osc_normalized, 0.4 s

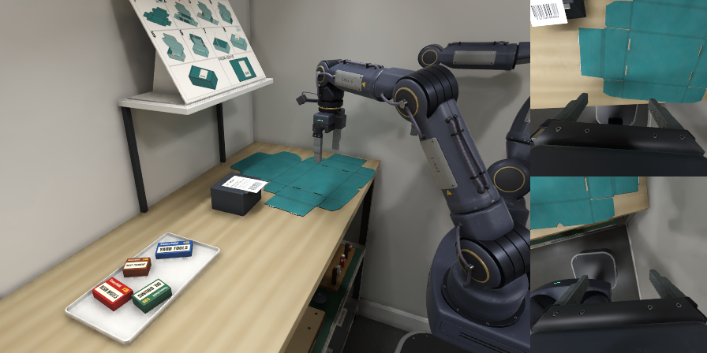R 334 -296 186, 0 0 -100, 0 -100 0, 110. L 514 18 163, 0 0 -100, 0 -100 0, 110. Base. Camera 108 912 528, 52 -74 -42, -82 -57 -1

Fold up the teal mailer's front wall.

[0.109, 0.183, -0.114, 0.003, 0.000, 0.438, -0.42, 0.234, -0.200, -0.146, -0.003, -0.060, 0.001, -0.91, 0.000, 0.000, 0.000]
